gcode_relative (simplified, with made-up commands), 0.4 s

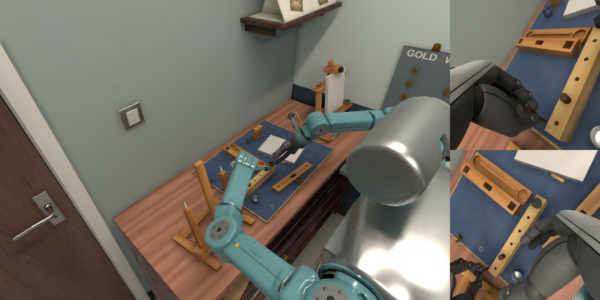R 507 -214 984, 36 81 -45, 25 -55 -80, 71, tips 15 6 124, 24 91 126, 6 92 125. L 580 -93 904, 0 0 -100, -89 46 0, 4, tips 15 -39 124, 24 -56 125, 6 -59 125. Base. Camera 72 460 1696, 56 -53 -64, -72 -69 -6

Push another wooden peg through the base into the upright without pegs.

T1 G91 G1 X-17.7 Y-8.3 Z39.9 A-9.2 B-3.0 C12.9 S37.1
T1 M100 (thumb) 0.0 13.7 -0.2
T1 M100 (index) 0.1 -14.6 -0.2
T1 M100 (middle) 0.0 -14.8 0.0
T2 G91 G1 X-71.2 Y3.8 Z39.0 A1.8 B-3.8 C-11.8 S0.0
